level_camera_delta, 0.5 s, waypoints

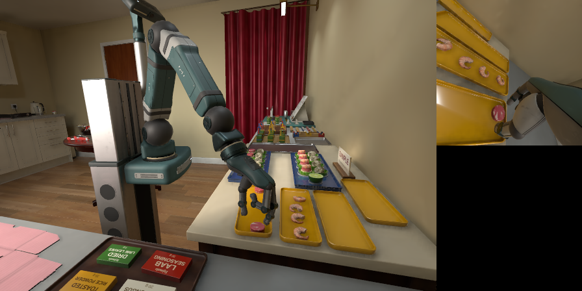R 75 271 445, -9 99 -9, 74 0 -67, 28, tips 15 17 125, 15 76 125, 7 44 74. Base. Camera 314, -1 23 97, 100 4 0

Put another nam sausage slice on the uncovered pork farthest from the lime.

R498516498500500500501t500500500i500500500m500500500 B500500500
